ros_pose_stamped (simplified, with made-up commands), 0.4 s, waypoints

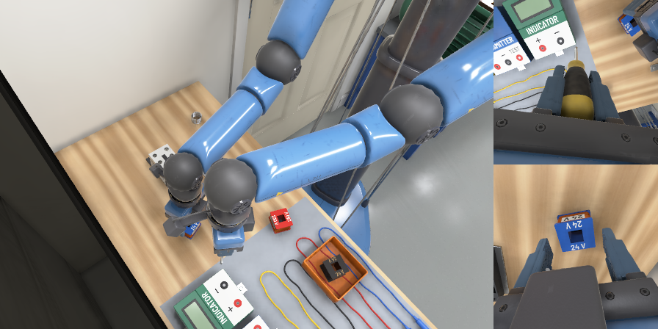R 584 -229 58, 0 0 -100, 99 11 0, 67. L 631 -92 227, 0 0 -100, -73 -68 0, 30. Base. Camera 849 37 911, -48 -24 -85, -57 81 9
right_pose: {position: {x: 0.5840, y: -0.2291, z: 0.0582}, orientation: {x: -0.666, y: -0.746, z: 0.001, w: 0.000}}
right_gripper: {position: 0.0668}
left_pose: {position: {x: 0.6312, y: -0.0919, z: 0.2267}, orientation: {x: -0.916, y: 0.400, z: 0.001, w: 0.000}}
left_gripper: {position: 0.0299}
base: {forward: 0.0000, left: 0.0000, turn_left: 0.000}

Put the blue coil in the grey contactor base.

right_pose: {position: {x: 0.5834, y: -0.2270, z: 0.0293}, orientation: {x: -0.666, y: -0.746, z: 0.000, w: -0.001}}
left_pose: {position: {x: 0.6305, y: -0.0920, z: 0.2269}, orientation: {x: -0.914, y: 0.405, z: 0.000, w: 0.000}}
left_gripper: {position: 0.0004}
base: {forward: -0.0001, left: -0.0001, turn_left: 0.000}
